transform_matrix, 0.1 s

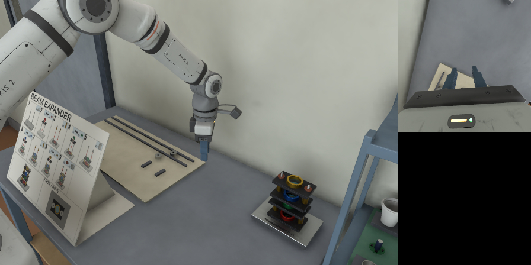R 677 -72 114, 0 -1 -100, -84 -55 1, 36. Base. Camera 93 -557 629, 65 57 -51, 66 -75 0
matrix: 0.548 -0.837 -0.005 0.677 -0.837 -0.548 -0.005 -0.072 0.002 0.007 -1.000 0.114; gripper: 0.036
base: 0.000 0.000 0.000

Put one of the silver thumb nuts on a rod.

matrix: 0.672 -0.741 -0.011 0.674 -0.741 -0.672 -0.001 -0.019 -0.007 0.009 -1.000 0.098
